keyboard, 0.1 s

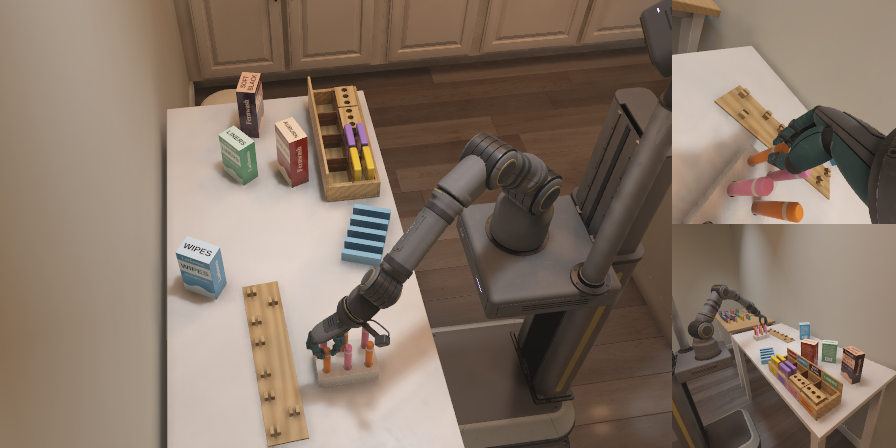R -12 1259 729, 0 100 0, -99 0 -16, 9, tips 13 27 104, 18 48 105, 4 49 105. Base. Camera 1373, 0 76 65, 100 -1 0

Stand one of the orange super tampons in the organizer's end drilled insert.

> x9
